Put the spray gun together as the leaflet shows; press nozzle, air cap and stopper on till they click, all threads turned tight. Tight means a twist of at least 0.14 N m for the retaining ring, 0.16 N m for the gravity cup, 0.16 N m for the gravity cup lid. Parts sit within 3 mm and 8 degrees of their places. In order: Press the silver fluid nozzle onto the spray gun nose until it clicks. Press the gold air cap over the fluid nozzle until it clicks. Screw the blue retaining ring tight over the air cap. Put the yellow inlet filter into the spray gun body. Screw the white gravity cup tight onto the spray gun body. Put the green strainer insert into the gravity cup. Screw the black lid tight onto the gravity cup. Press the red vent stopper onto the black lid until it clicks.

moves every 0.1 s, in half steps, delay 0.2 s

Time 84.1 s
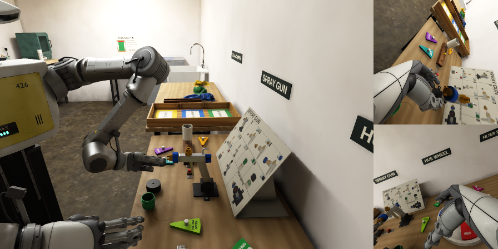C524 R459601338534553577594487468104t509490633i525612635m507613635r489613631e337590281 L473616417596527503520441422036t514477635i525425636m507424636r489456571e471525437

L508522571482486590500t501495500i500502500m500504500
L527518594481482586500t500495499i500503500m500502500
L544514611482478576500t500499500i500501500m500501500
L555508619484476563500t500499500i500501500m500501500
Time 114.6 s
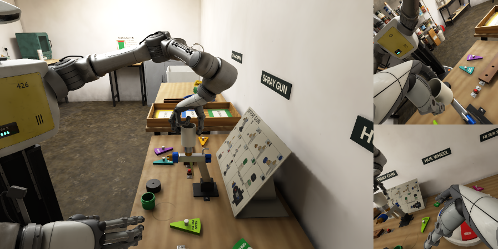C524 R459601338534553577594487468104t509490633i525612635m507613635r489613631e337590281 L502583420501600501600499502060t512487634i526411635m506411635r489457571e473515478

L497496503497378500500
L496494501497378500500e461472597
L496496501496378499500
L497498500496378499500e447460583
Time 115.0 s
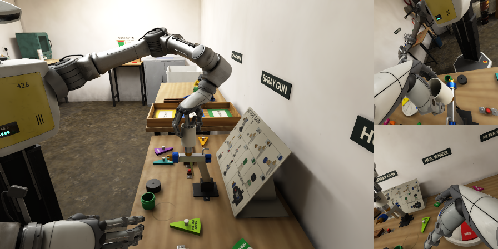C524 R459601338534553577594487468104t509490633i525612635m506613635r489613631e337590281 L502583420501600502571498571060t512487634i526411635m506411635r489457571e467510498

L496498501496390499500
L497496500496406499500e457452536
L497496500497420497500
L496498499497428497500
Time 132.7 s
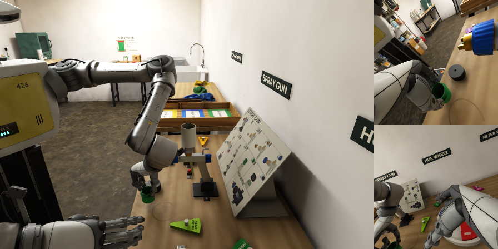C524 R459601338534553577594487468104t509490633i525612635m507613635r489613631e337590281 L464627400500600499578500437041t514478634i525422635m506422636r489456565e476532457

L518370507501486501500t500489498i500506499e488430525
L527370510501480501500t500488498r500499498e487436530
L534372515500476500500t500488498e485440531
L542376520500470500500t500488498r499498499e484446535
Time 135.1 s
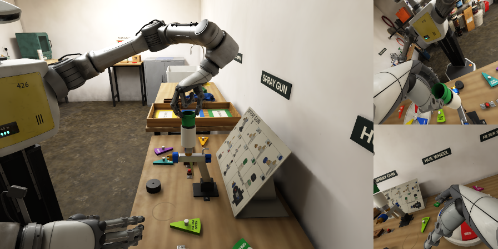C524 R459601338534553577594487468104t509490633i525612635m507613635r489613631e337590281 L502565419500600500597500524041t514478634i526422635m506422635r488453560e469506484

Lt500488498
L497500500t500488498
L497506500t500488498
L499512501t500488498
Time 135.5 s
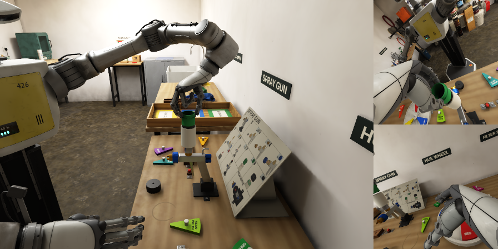C524 R459601338534553577594487468104t509490633i525612635m506613635r489613631e337590281 L502565419500600500597500524041t514478634i526422635m506422635r488453560e469506484

L497518503t500488498
L497520503t500488498
L497520503t500488498
L499520501499500501500t500489498
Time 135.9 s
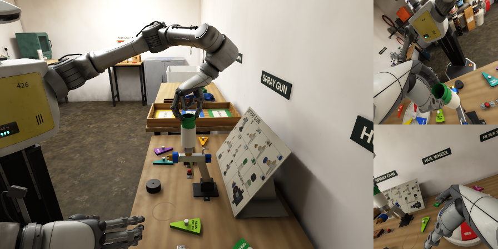C524 R459601338534553577594487468104t509490633i525612635m507613635r489613631e337590281 L501569420500600500597500524041t514478634i526422635m506422635r488453560e469507485

L499520501t500489498
L497518500t500488498
L497512500t500488498
L497508500t500488498
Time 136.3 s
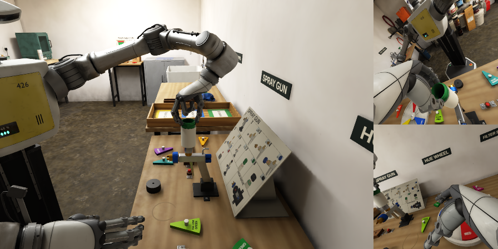C524 R459601338534553577594487468104t509490633i525612635m506613635r489613631e337590281 L502573420499600499597501524041t514479634i526422635m506422635r488453560e470510485

Lt500489498
Lt500489498
Lt500488498
Lt500488498
Lt500489498
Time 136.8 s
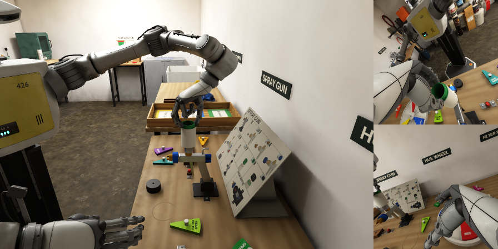C524 R459601338534553577594487468104t509490633i525612635m506613635r489613631e337590281 L502575419499600499597501524043t514480634i526421635m506421635r488453560e470510485

Lt500489498
Lt500489498
Lt500489498
L497500503t500491499i499504499m500504499
L499500501t500497500i500501500m500501500
Lt500501500i500499500m500499500
hold
Lt500501500i500499500m500499500
Lt500501500i500499500m500499500
L497494500t500503500i500497500m500497500
L497480500t499506500i500493500m500492500r500501503e499490487
L494464503500498500500t500501500i500498500m500498500r501503507
L477456514500484500500t500502500i500497500m500497500r501503507
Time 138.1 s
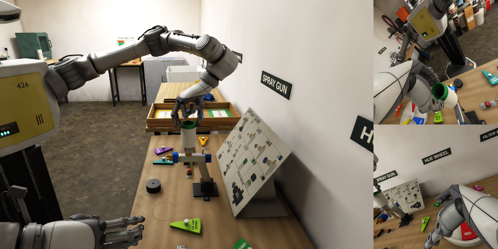C524 R459601338534553577594487468104t509490633i525612635m506613635r489613631e337590281 L502573419499600499597501524050t513483634i526417635m507417635r488453561e470509484

L454460528500468500500t499504500i499495500m500496500r500502507
L425492540500446500500t499508500i499491500m500491500r500501505e456474604
L403532544500432500500t499509500i500491500m500491500
L401572533500432500500t499505500
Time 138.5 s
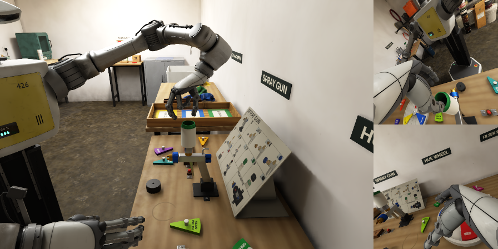C524 R459601338534553577594487468104t509490633i525612635m506613635r489613631e337590281 L494567424500600500589500545061t512488634i525411635m507411636r489457569e464504498

L412598516499440501500
L428616501499452501500i500499500e481522546
L442624492499464501500e498520516
L451626487500472500500e516524493
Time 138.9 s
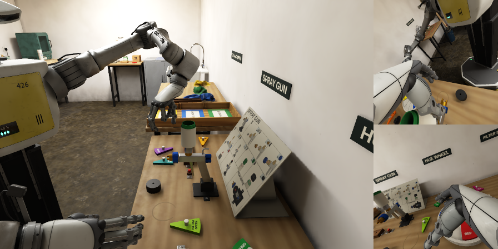C524 R459601338534553577594487468104t509490633i525612635m507613635r489613631e337590281 L476586428500600500563500578071t511493634i526406635m507406636r489457571e455506517

L458630485500478500500e530532473
L468632484499486499500e540536458
L475630486499490499500e546544447
L483618488499494499500e543546447
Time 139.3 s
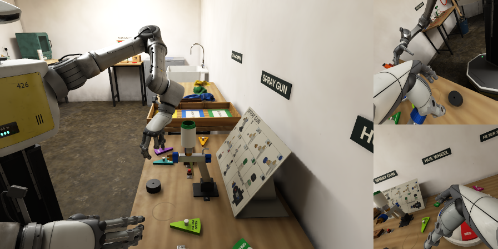C524 R459601338534553577594487468104t509490633i525612635m507613635r489613631e337590281 L468613425499600501549499587071t511493634i526405635m507406636r489457571e460512512

L487600493e536546454
L493572496497498497500e524536468
L494544500e516526476
L499520501499500499500
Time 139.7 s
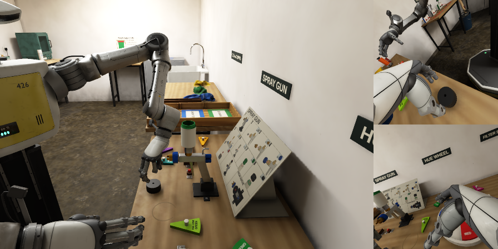C524 R459601338534553577594487468104t509490633i525612635m506613635r489613631e337590281 L466634423499600500546500589071t511493634i526405635m507406636r489457571e467520503

L499508501
hold
hold
hold
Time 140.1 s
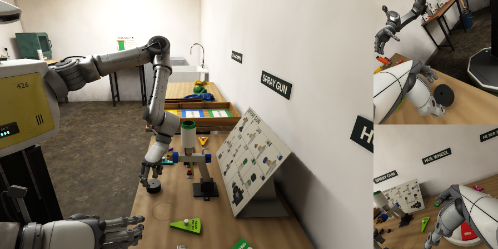C524 R459601338534553577594487468104t509490633i525612635m507613635r489613631e337590281 L466637423500600500546500589071t511493634i526405635m507406636r489457571e468522502

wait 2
L497506500
L497514500
L497522500
L497524500t500499500i500501500m500502500
L497522503t501495500i500505500m500505500
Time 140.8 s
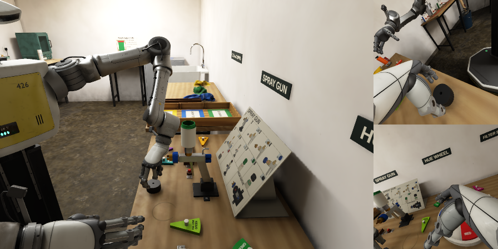C524 R459601338534553577594487468104t509490633i525612635m507613635r489613631e337590281 L466639423500600500546500589071t511493634i526405635m507406636r489457571e469524501

L499520501t501492500i500508500m500509500
L497518500t502490500i500511500m500505500
L497512500t501496500i500505500m500505500
L497506500t500501500i500501500m500501500
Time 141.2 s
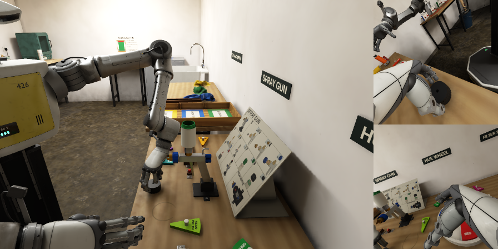C524 R459601338534553577594487468104t509490633i525612635m506613635r489613631e337590281 L466644423500600500546500589057t513486634i526413636m506413636r489457571e470527500

Lt500494500i499502500m500505499r500500499
Lt501485498i499506499m500507498r500500497
Lt501479497i499510499m500509498
L499496501t501481497r500500497
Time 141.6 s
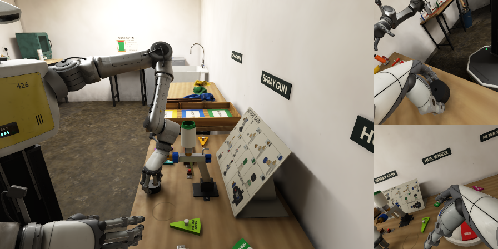C524 R459601338534553577594487468104t509490633i525612635m506613635r489613631e337590281 L465645423500600500546500589056t513486634i526414636m506414635r489457570e470527499

L499484501t501479497i499512499m500511498r500500497
L496470504t501480497r500500497
L494454517500504500500t501480497r500500497e486476525
L491442534500506500500t501479497r500499497
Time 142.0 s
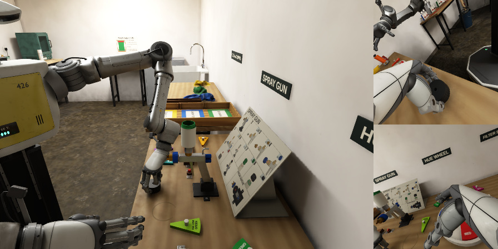C524 R459601338534553577594487468104t509490633i525612635m507613635r489613631e337590281 L466643423500600500546500589053t513484634i526415636m506415635r489457566e469526501

L491424554500502500500t501480497i499510498r500499497
L495408566500496500500t501481497m500510498
L503394567500484500500t501481497m500509498r500499498
L511386560501470501500t501482497i499509499e415454591
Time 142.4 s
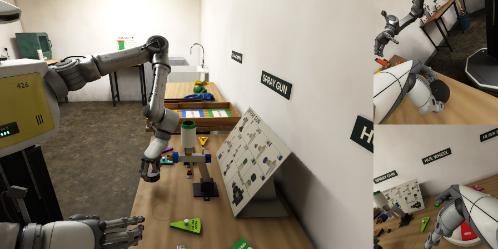C524 R459601338534553577594487468104t509490633i525612635m506613635r489613631e337590281 L464630431500600500548500588053t513484634i526416635m507415635r489456563e460518516

L522380543501456501500t501482497r500499499
L531378526501442501500t501481497r500498499
L539378509501430501500t501480497
L548380495501420501500t501480497
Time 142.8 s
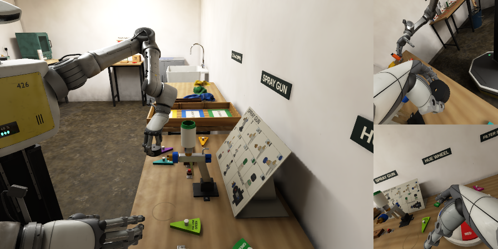C524 R459601338534553577594487468104t509490633i525612635m506613635r489613631e337590281 L469603442500600500520500598053t513484634i526416635m507415635r489454561e441511535

L554386481500414500500t501481497
L557392470499410499500t501481497
L557402461500408497500t501481497
L557412455500408497500t501481497
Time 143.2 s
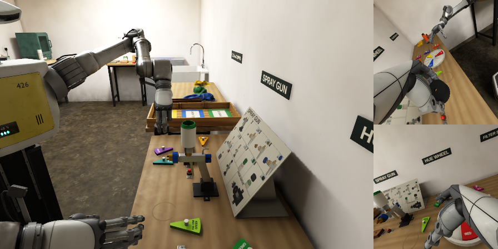C524 R459601338534553577594487468104t509490633i525612635m507613635r489613631e337590281 L480580440499600500461500592053t513484634i526416635m507415635r489453560e434511541

L559422448500408497500t501481497e557450427
L559432443500408497500t501481497e565438406
L557450441500412497500t501481497e568438389
L552470444500420497500t501481497e564446382
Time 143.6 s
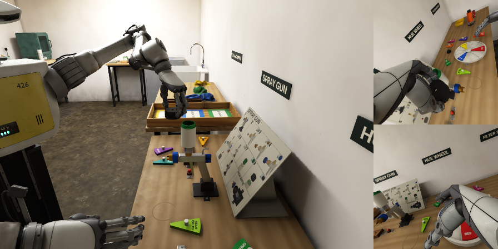C524 R459601338534553577594487468104t509490633i525612635m507613635r489613631e337590281 L490566432499600500418499557053t513484634i526416635m507415635r489453560e443502528

L539500454500436497500t501481497e554464395
L526528466500456497500t501481497e543484416
L513536482500476497500t501481497
L504528496t501481497
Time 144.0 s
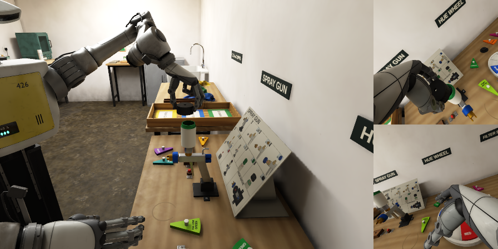C524 R459601338534553577594487468104t509490633i525612635m507613635r489613631e337590281 L500563421499600500400499508053t513484634i526416635m507415635r489453560e454494509

L497518503t501481497
Lt501481497
Lt501481497
Lt501481497i498510499
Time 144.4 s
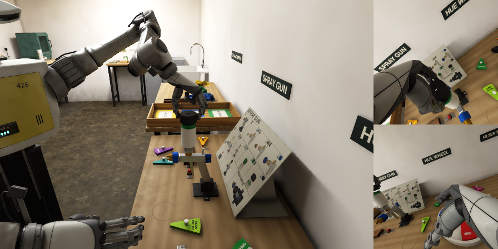C524 R459601338534553577594487468104t509490633i525612635m507613635r489613631e337590281 L501568420500600500400500501053t513484634i526416635m507415635r489453560e456495506

Lt501481497
Lt501481497
L499498501t501481497
Lt500481497
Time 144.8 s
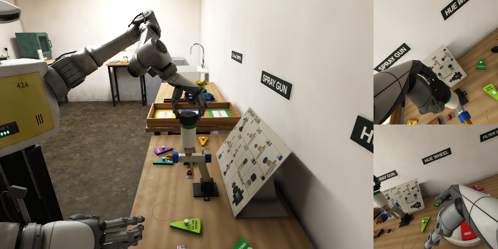C524 R459601338534553577594487468104t509490633i525612635m507613635r489613631e337590281 L502568420500600500400500502053t513484634i526416636m506415635r489453560e456495506

Lt500481497
Lt500481497
L497500500t500481497
L497506500t500481497
L499512501t500481497
L499516501499500501500t500481497
L499518501t500481497
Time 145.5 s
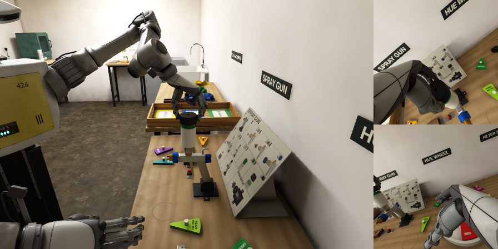C524 R459601338534553577594487468104t509490633i525612635m506613635r489613631e337590281 L502570420500600500400500502053t513484634i526416636m506415635r489453560e456496506

L499514501t500481497
L497510503t500481497
L496506501t500481497
Lt500481497
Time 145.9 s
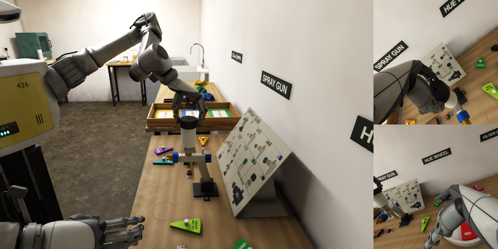C524 R459601338534553577594487468104t509490633i525612635m506613635r489613631e337590281 L502573420500600499400500502053t513484634i526415636m506415635r489453560e457497506

Lt500480497
Lt500480497
Lt500480497
Lt500480497
Lt500481497
L499496499t500481497
Lt500481497
Lt500480497
Lt499480497
Lt499481497
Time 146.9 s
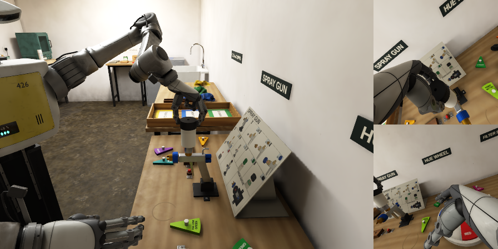C524 R459601338534553577594487468104t509490633i525612635m507613635r489613631e337590281 L502574420500600499400500502053t513484634i526416636m506415635r489453560e457498506

L497498500t499481497i499509499
Lt499481497
L497500500t499481497
Lt499481497
Lt499481497
Lt499481497
Lt499481497
Lt499482497m500509499
Lt499482497
L499500499500514500500t499482497
L499500499500540500500t499482497
L497502500500570500500t499482497m501508498e481518549
L497502500499594501500t499482497i500508499
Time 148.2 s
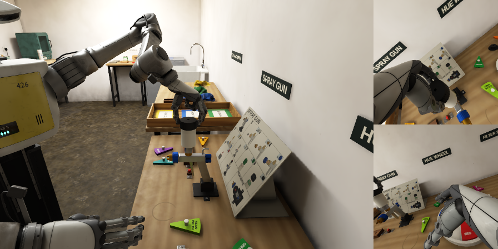C524 R459601338534553577594487468104t509490633i525612635m507613635r489613631e337590281 L502574420500600500401500514053t513485634i525416636m506416636r489453560e456499509

L497502500499602501500t498482497
L497502500499596501500t498481498
L497502500500586500500t498481497e491494506
L497502500499582499500t498481497
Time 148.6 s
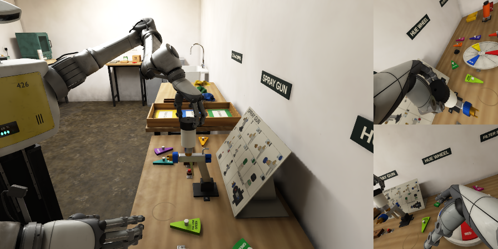C524 R459601338534553577594487468104t509490633i525612635m507613635r489613631e337590281 L502574420499600500431499573053t513485634i526416635m507415635r489453560e452502519

L499502499499582501500t498481497e520522489
L499502499499584501500t498481497e536548485
L497502500499594501500t499481497
L496500499499606501500t499481497
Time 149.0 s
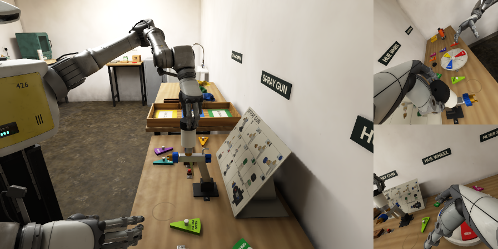C524 R459601338534553577594487468104t509490633i525612635m507613635r489613631e337590281 L502574420500600500483500599053t513485634i526416635m507416635r489453560e454506518

L496500499499614501500t499482497
L496500499500614503500t499482497
L496500499501614501500t499482497
L496500499500614500500t499482498e549526390
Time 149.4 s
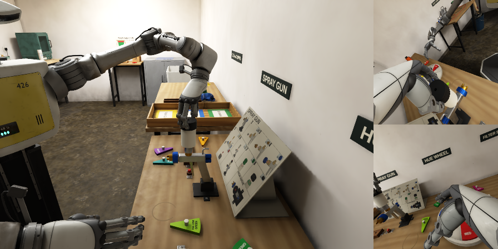C524 R459601338534554577594487468104t509490633i525612635m507613635r489613631e337590281 L502574420500600499556501583053t513485634i527416635m507415635r489453560e464514506

L496500499500614500500t499482498
L496500499503614500500t499482498e530510390
L496500499503614500500t499482497
L496500499501612499500t499486498i499507499m500506499e514498414
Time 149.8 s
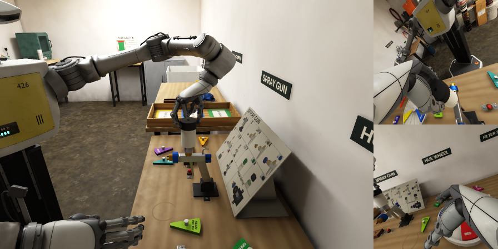C524 R459601338534554577594487468104t509490633i525612635m506613635r489613631e337590281 L502574420500600498599500516053t513484634i527416635m507415635r489453560e472518486

L496500499501596499500t500495500i500502500m500502500e504484432
L494500500503576500500t500501500i499500500m500499500e496472448
L496500499503544500500i500499500
L497500500t500501500m500499500
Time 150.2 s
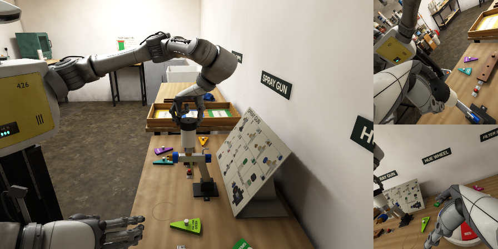C524 R459601338534553577594487468104t509490633i525612635m506613635r489613631e337590281 L501574420499600498587500451055t513486634i527415636m507414635r489453560e473515474

Li500499500m500499500
Lt500503500i500498500m500497500
Lt499505500i499494500m500495500r500501503
Lt499504500r500501506
Lt500502500i499497500
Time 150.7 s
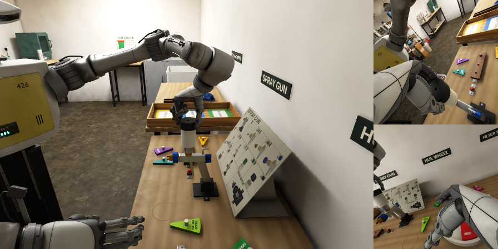C524 R459601338534553577594487468104t509490633i525612635m507613635r489613631e337590281 L501575419499600499583500444060t512488634i527412636m507412635r489453560e473514473

L497498500500486500500r500501506e496486490
L497498503501458499500r500502505e493476496
L499496504501428499500r500502504
L499496504500402500500
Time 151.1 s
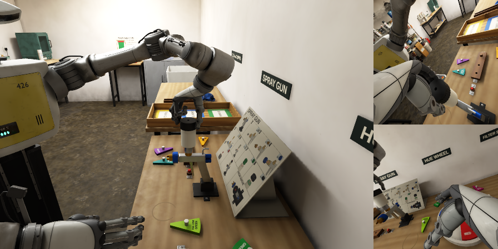C524 R459601338534553577594487468104t509490633i525612635m506613635r489613631e337590281 L501575419499600499587500451066t512490634i526408636m507409635r489455568e472511473

L499496504499388499500r500500501
L499496504499382499500r500500501e482490582
L499496504497382500500
L497496503497382500500e464474592
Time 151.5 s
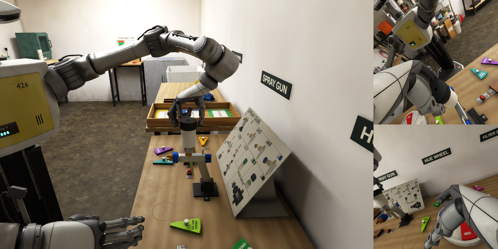C524 R459601338534553577594487468104t509490633i525612635m506613635r489613631e337590281 L501575419501600501598499519066t512490634i526408636m507408635r489456571e470509486

L497498503497382500500
L497496503499382499500e448466587
L497496503497386500500
L496496501496396499500e448456553
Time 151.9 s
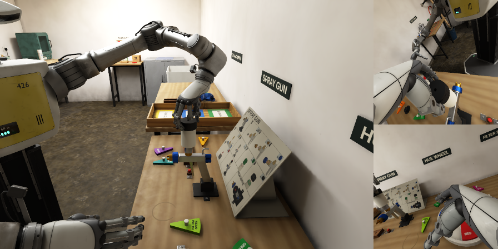C524 R459601338534553577594487468104t509490633i525612635m507613635r489613631e337590281 L502575420500600501551499586066t512490634i526408636m507408635r489456571e460503505

L497496500497404497500
L496496499497418497500
L496496499497430497500
L494498500499436499500e484478501
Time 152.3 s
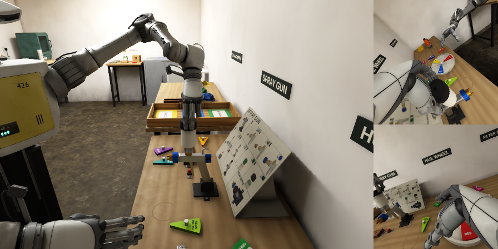C524 R459601338534553577594487468104t509490633i525612635m506613635r489613631e337590281 L502574420500600501481499598066t512490634i526408636m507408635r489456571e451493513

L493498499501434499500e503520517
L494500500500424497500e518552521
L499498501497412497500e525546506
L500498500497400497500
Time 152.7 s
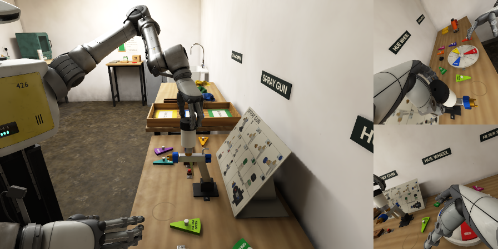C524 R459601338534553577594487468104t509490633i525612635m506613635r489613631e337590281 L501574420499600501437498578066t512490634i526408636m507408635r489456571e450495515

L499496499499392499500
L496496496500386500500e534466400
L496498496501382499500
L499498499501382499500e527458367
